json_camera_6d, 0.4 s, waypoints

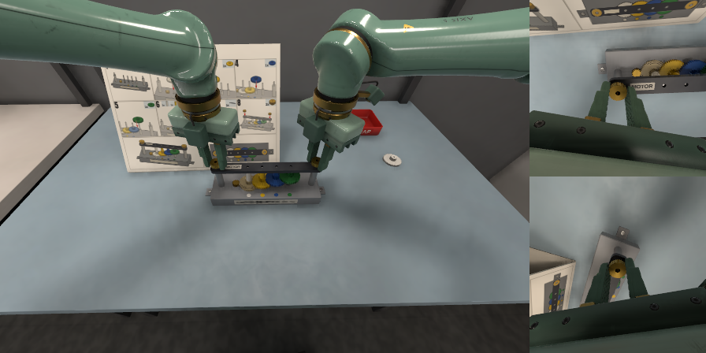R 114 -35 434, 0 66 76, 57 62 -54, 23. L -106 -32 430, 0 66 75, 97 19 -17, 24. Base. Head -8 49. Camera 414, 0 -66 -75
{"right": {"position": [0.114, -0.035, 0.434], "rotation": [0.822, -0.431, 0.372, 0.569, 0.621, -0.539], "gripper": 0.023}, "left": {"position": [-0.106, -0.032, 0.430], "rotation": [0.253, -0.724, 0.641, 0.967, 0.189, -0.169], "gripper": 0.024}, "base": [0.000, 0.000, 0.000], "head": [-0.139, 0.854]}

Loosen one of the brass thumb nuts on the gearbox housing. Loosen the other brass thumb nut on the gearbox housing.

{"right": {"position": [0.114, -0.035, 0.433], "rotation": [0.065, -0.753, 0.654, 0.998, 0.050, -0.042], "gripper": 0.000}, "left": {"position": [-0.106, -0.032, 0.431], "rotation": [-0.602, -0.598, 0.530, 0.799, -0.448, 0.401], "gripper": 0.000}, "base": [0.000, 0.000, 0.000], "head": [-0.138, 0.854]}
